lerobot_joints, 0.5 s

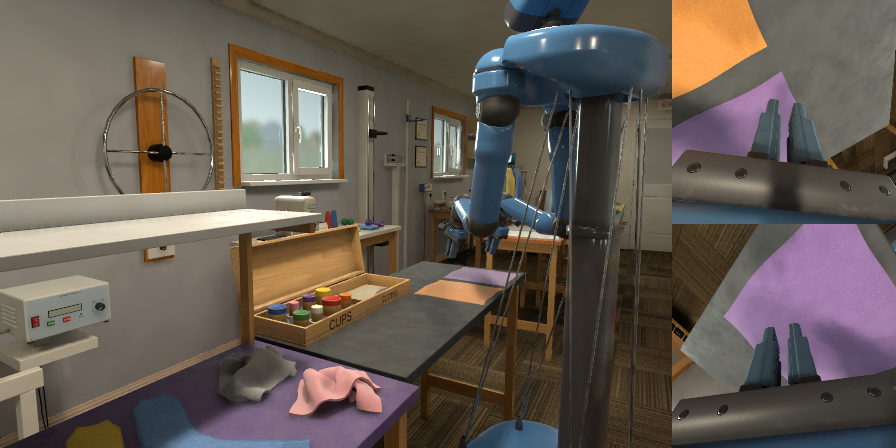R joints 21 -15 123 0 -90 -90, 382 -331 106, 29 -11 -95, -89 34 -31, 13. L joints -47 16 88 -8 -88 -64, 454 -142 106, 29 -11 -95, 89 -34 31, 13. Torso joints 751. Base. Camera -564 1421 441, 73 -67 -12, -67 -74 -1
{"right_j1.pos": 21.1, "right_j2.pos": -15.2, "right_j3.pos": 123.4, "right_j4.pos": 0.1, "right_j5.pos": -90.1, "right_j6.pos": -90.3, "right_grip.pos": 14, "left_j1.pos": -47.3, "left_j2.pos": 16.4, "left_j3.pos": 87.5, "left_j4.pos": -8.2, "left_j5.pos": -87.8, "left_j6.pos": -64.3, "left_grip.pos": 14, "t1.pos": 750.6, "forward.pos": 0.0, "left.pos": 0.0, "turn_left.pos": 0.0}

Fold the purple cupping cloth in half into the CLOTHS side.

{"right_j1.pos": 24.1, "right_j2.pos": -9.0, "right_j3.pos": 118.4, "right_j4.pos": 3.2, "right_j5.pos": -96.0, "right_j6.pos": -102.4, "right_grip.pos": 44, "left_j1.pos": -49.6, "left_j2.pos": 19.4, "left_j3.pos": 83.6, "left_j4.pos": -8.6, "left_j5.pos": -92.5, "left_j6.pos": -52.6, "left_grip.pos": 46, "t1.pos": 750.6, "forward.pos": 0.0, "left.pos": -0.1, "turn_left.pos": 0.0}
